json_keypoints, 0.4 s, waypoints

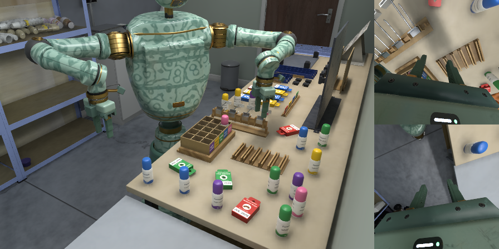R 410 -369 187, 0 1 -100, 86 52 0, 51. L 431 261 152, -1 -1 -100, 99 -14 -1, 50. Base. Camera 1355 -420 697, -82 31 -48, 36 93 -2
{"right": {"points": [410.2, -370.0, 306.7, 379.7, -386.8, 186.5, 440.2, -350.5, 186.8]}, "left": {"points": [431.8, 262.4, 271.6, 465.0, 256.5, 151.3, 396.0, 266.3, 151.9]}, "base": [0.0, 0.0, 0.000]}

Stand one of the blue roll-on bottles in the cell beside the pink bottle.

{"right": {"points": [410.5, -369.7, 306.7, 379.9, -386.6, 186.5, 440.4, -350.2, 186.8]}, "left": {"points": [528.5, 377.1, 267.0, 562.4, 371.7, 146.9, 493.4, 381.3, 147.2]}}
